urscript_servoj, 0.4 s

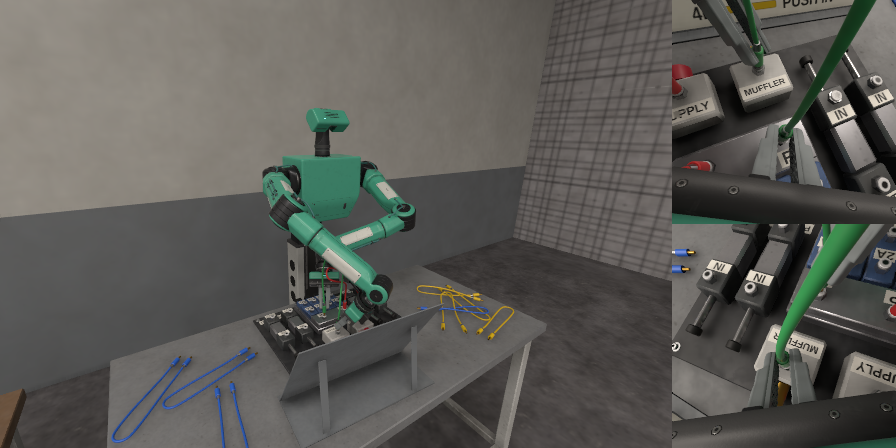R joints 87 20 -127 61 -68 94 6, 602 -266 87, -55 -31 -78, -50 87 0, 12. L joints 72 -10 -109 89 -150 67 -93, 488 -257 95, 54 -33 -77, -52 -86 1, 13. Torso joints 789. Base. Camera 1347 -788 706, -79 53 -29, 56 83 1
servoj([1.5118, 0.3445, -2.2103, 1.0597, -1.1894, 1.6488, 0.0996]) # right
rq_move(227) # right
servoj([1.2485, -0.1711, -1.8955, 1.5497, -2.6130, 1.1775, -1.6255]) # left
rq_move(226) # left
set_torso([0.789])
set_base([0.000, 0.000, 0.0000])

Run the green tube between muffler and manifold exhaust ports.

servoj([1.5103, 0.3441, -2.2115, 1.0579, -1.1908, 1.6488, 0.0984]) # right
rq_move(255) # right
servoj([1.2385, -0.1742, -1.9051, 1.5341, -2.6220, 1.1646, -1.6240]) # left
rq_move(255) # left
set_base([0.000, 0.000, 0.0003])
